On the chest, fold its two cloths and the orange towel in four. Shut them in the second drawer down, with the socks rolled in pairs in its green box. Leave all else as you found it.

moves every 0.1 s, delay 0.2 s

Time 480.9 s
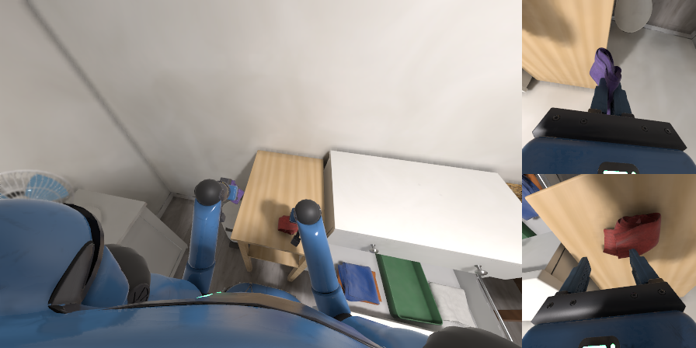C552 R543674324515595528404507528070e554655240 L471651349511582556402500520012e451655256 E511552

R479500504500501501500
R481503503
R485507503499500500500
R490509502
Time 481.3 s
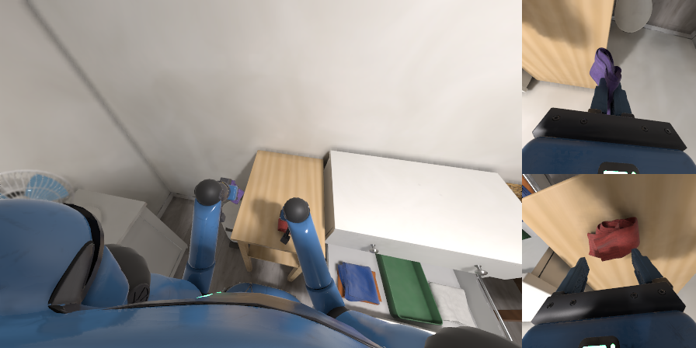C552 R534674326514595528404506529077e552654243 L471651349511582556402500520012e451655256 E511552

R493509501499500500503
R497506500
hold
hold
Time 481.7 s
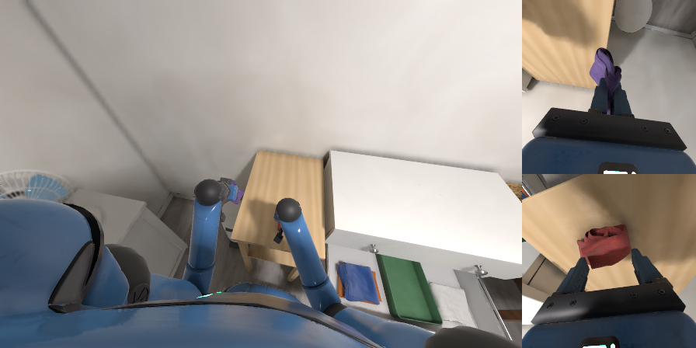C552 R530678327514595526404507529077e551654245 L471651349511582556402500520012e451655256 E511552

R500500500500500500503
hold
hold
R498501500499500499491
R496504500498500499500
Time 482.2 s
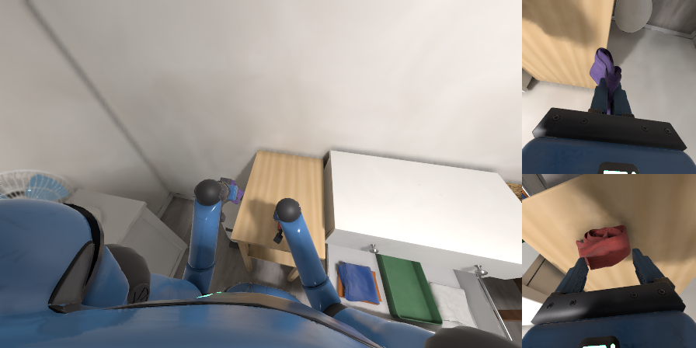C552 R530678327514595526404506529080e551654245 L471651349511582556402500520012e451655256 E511552

R497509500498500499500
R499513501498500500500
R500515501
R501514500499500500500
